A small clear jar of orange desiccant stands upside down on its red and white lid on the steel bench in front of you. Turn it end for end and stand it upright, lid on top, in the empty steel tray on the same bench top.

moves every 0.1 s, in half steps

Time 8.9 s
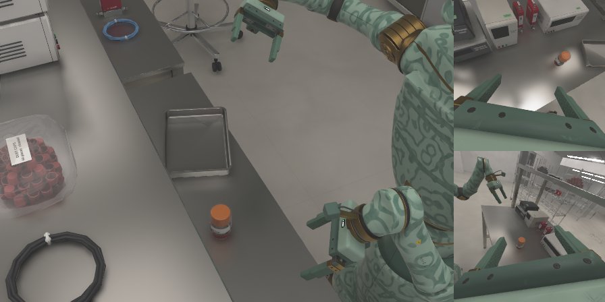C547 R513696519480524405415447505099e579717603 L537732399438578512519500598110e613747382

hold
hold
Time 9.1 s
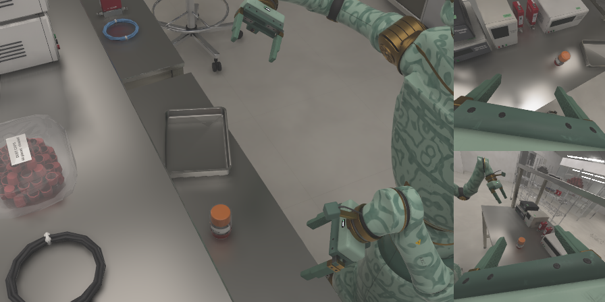C547 R513696519480524405415448505099e579717603 L537732399439578512519500598110e612747381

hold
R501500501
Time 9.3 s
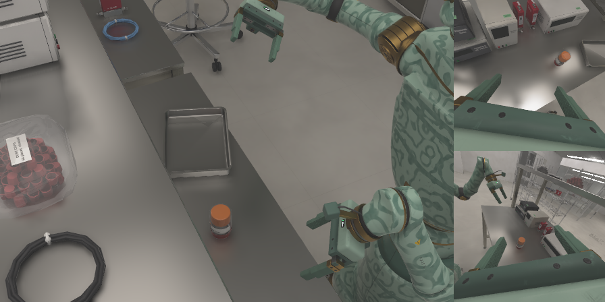C547 R513696519480524405415448505099e579717603 L537732399438578512519500598110e612747381

hold
hold
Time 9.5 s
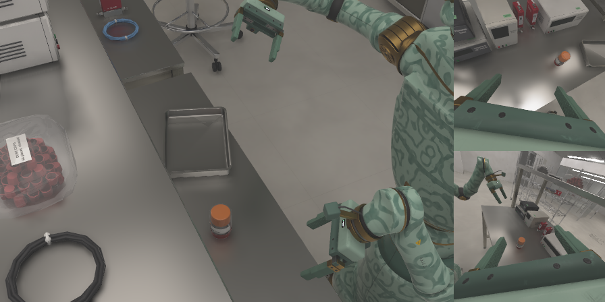C547 R513696519480524405415447505099e579717603 L537732399438578512519500598110e612747381

L490508526e496496499
L479516554e487498512
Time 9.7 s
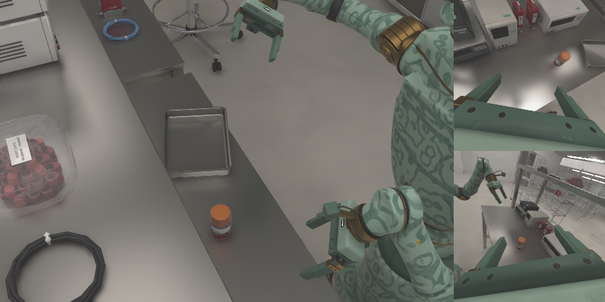C547 R513696519480524405415447505099e579717603 L537733401438578512519500598110e612747381

L468524579e473508540
L459530592e467514564
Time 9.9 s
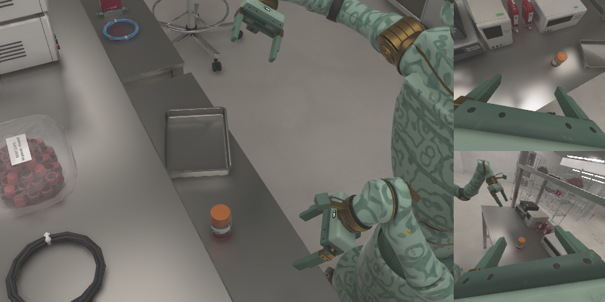C547 R513696519480524405415447505099e579718603 L533735408438578512519500598110e609748384

L455534599e466516574
L455534599500502500500e471512576
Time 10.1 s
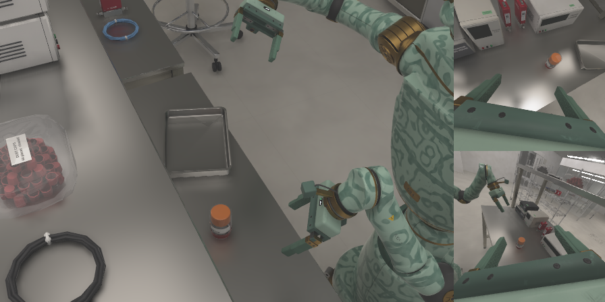C547 R513696519480524405415447505099e579717603 L529739418439578512519500598110e606749392

L454538598
L452540597
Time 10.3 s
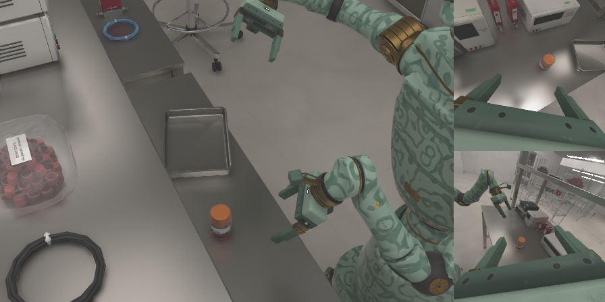C547 R513696519480524405415447505099e579717603 L524743428439578512520500598110e603750399

L451546592
L447548587
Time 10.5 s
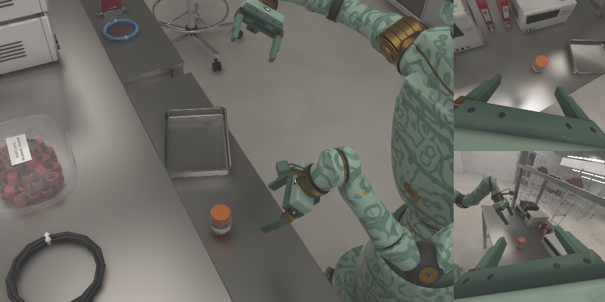C547 R513696519480524405415448505099e579717603 L518747438439579512520500598110e601750405

L447552576
L449552561501500501500
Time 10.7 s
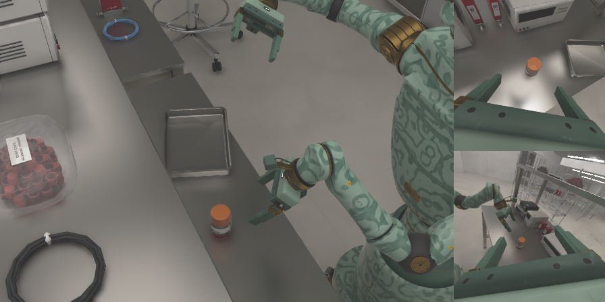C547 R513696519480524405415448505099e579717603 L513753446439579512520500598110e599749410

L456548541
L466538523
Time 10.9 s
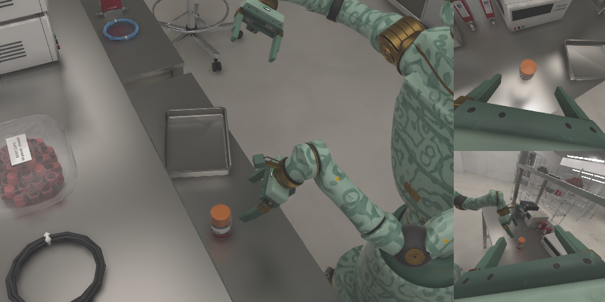C547 R513696519480524405415448505099e579717603 L508758451439579512520500598110e597748413

L482522511
hold
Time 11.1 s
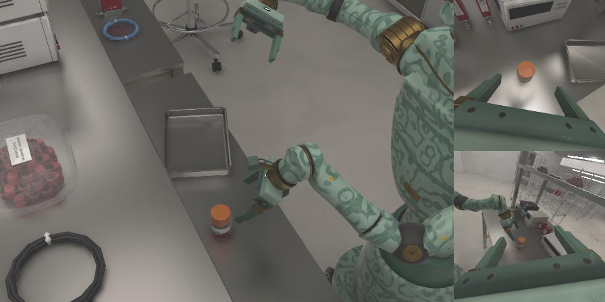C547 R513696519480524405415448505099e579717603 L505761452439578512520500598110e597747414

hold
L500500497
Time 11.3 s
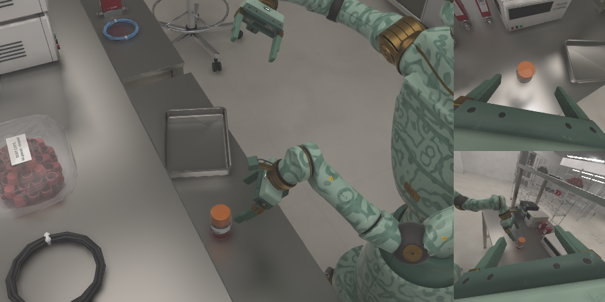C547 R513696519480524405415447505099e579717603 L505761452439578512520500598110e597747414

hold
L499504499
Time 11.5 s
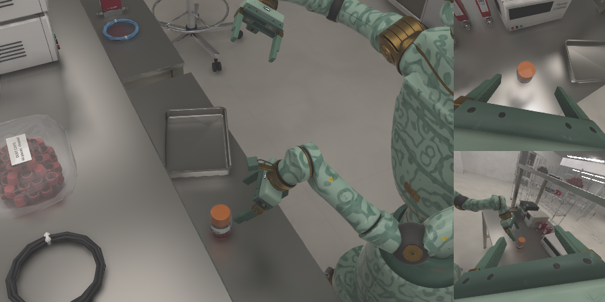C547 R513696519480524405415448505099e579717603 L505761452439578512520500598110e597747414

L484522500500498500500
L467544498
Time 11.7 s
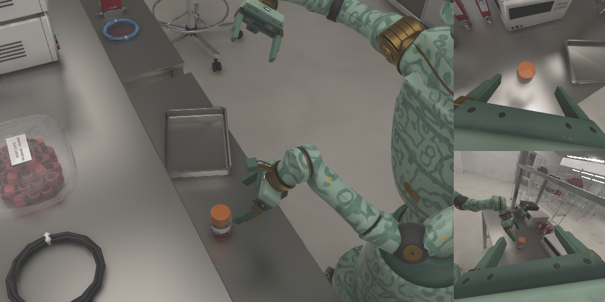C547 R513696519480524405415447505099e579717603 L504763452439578512519500598110e597747415

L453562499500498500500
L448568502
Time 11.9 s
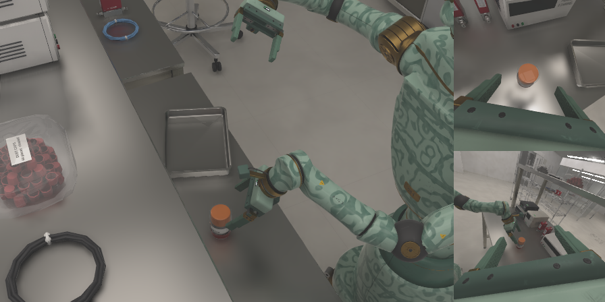C547 R513696519480524405415448505099e579717603 L499769452439579512519500598110e595745416

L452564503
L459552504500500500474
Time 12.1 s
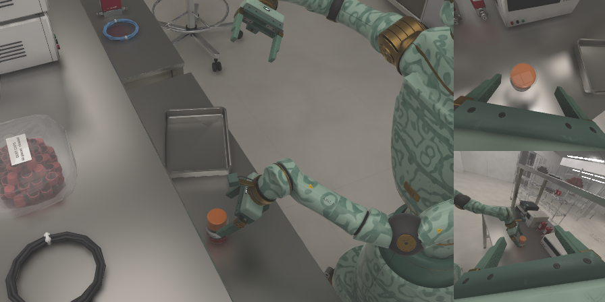C547 R513696519480524405415448505099e579717603 L494776452439579511518500598110e593743418

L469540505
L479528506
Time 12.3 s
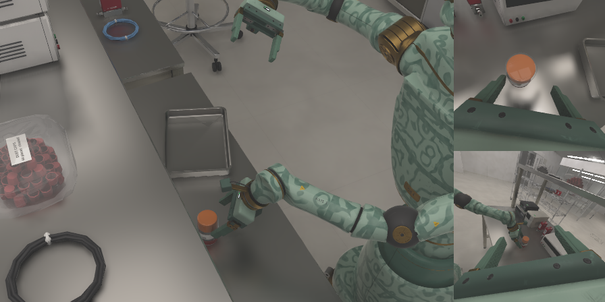C547 R513696519480524405415448505099e579717603 L490781452440579511518500598084e591740421

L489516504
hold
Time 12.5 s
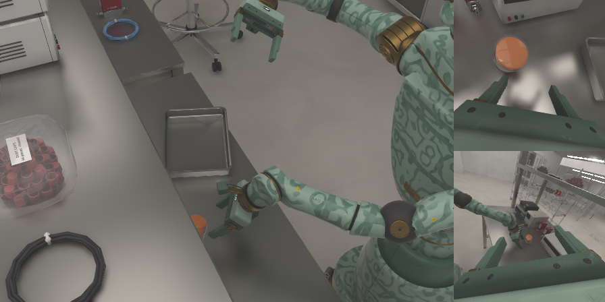C547 R513696519480524405415448505099e579717603 L489783453439579511518500598084e590739423

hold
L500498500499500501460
